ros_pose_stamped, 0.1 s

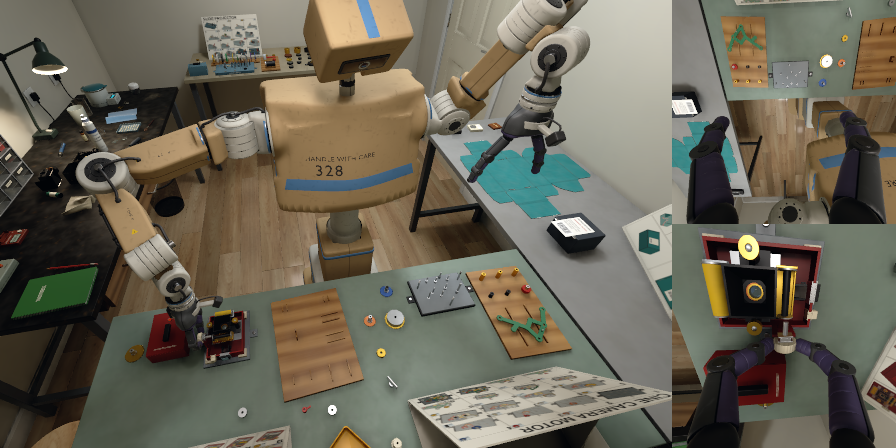R 325 -465 77, 12 -2 -99, 99 1 12, 21, tips 0 -18 145, 0 19 146. L 298 282 478, 0 0 -100, 0 -100 0, 126, tips 0 75 146, 0 -74 147. Base. Camera 773 -179 888, -69 13 -71, 20 98 -1
right_pose: {position: {x: 0.3251, y: -0.4652, z: 0.0766}, orientation: {x: 0.703, y: 0.709, z: 0.033, w: 0.048}}
right_gripper: {position: 0.0206}
right_thumb: {thumb_x: 0.0000, thumb_y: -0.0182, thumb_z: 0.1449}
right_index: {index_x: 0.0000, index_y: 0.0190, index_z: 0.1458}
left_pose: {position: {x: 0.2984, y: 0.2817, z: 0.4779}, orientation: {x: 1.000, y: 0.000, z: -0.001, w: 0.000}}
left_gripper: {position: 0.1261}
left_thumb: {thumb_x: 0.0000, thumb_y: 0.0746, thumb_z: 0.1460}
left_index: {index_x: 0.0000, index_y: -0.0741, index_z: 0.1465}
base: {forward: 0.0000, left: 0.0000, turn_left: 0.000}

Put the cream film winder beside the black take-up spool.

right_pose: {position: {x: 0.3248, y: -0.4645, z: 0.0748}, orientation: {x: 0.703, y: 0.709, z: 0.034, w: 0.048}}
right_gripper: {position: 0.0061}
right_thumb: {thumb_x: 0.0000, thumb_y: 0.0092, thumb_z: 0.1313}
right_index: {index_x: 0.0000, index_y: -0.0219, index_z: 0.1218}
left_pose: {position: {x: 0.2985, y: 0.2819, z: 0.4778}, orientation: {x: 1.000, y: 0.000, z: -0.001, w: 0.001}}
